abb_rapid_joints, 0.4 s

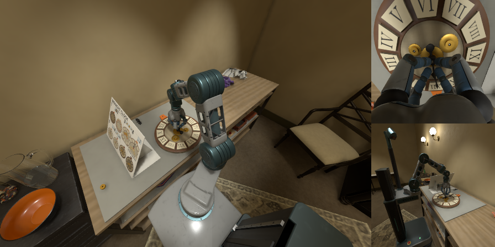R joints 71 -61 20 113 0 48 -49, 468 -215 913, 0 0 -100, 77 63 0, 18, tips 0 -19 158, 18 0 157, 0 18 157, -18 0 157. Torso joints 589. Base. Head -41 48. Camera 0 111 1565, 51 -43 -74, -65 -76 0
MoveAbsJ [70.6,-61.3,19.8,112.7,0.0,47.7,-48.6], vmax, fine, tool0;
g_MoveTo 17.8;
Set_thumb [0.0,-18.7,157.5];
Set_index [18.1,0.0,157.2];
Set_middle [0.0,18.2,157.1];
Set_ring [-18.3,0.0,157.1];
Set_torso [589.3];
Set_base [0.0,0.0,0.0];
Set_head [-40.6,48.0];

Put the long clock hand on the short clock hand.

MoveAbsJ [69.0,-64.9,13.8,112.0,0.1,54.1,-65.6], vmax, fine, tool0;
g_MoveTo 41.5;
Set_thumb [0.0,-29.4,157.9];
Set_index [29.8,0.0,157.6];
Set_middle [0.0,29.8,157.6];
Set_ring [-29.9,0.0,157.5];
